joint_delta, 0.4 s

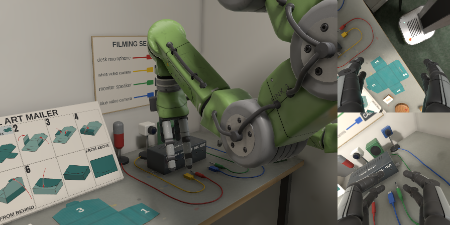R joints 15 -23 41 67 48 -35 82, 611 -262 105, 88 8 -47, -13 -90 -41, 41, tips 18 -28 146, 18 29 147, -18 29 147, -18 -29 147. L joints -3 -53 87 87 117 160 91, 360 151 240, 4 -12 -99, -90 43 -9, 126, tips 18 74 147, 18 -74 147, -18 -74 147, -18 74 147. Torso joints 801. Base. Camera -224 557 507, 81 -54 -24, -55 -83 0

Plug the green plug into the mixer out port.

R473544549467380280474501t500500500i500500499m500500499r500500499 L500499500501500500500500 B500500500
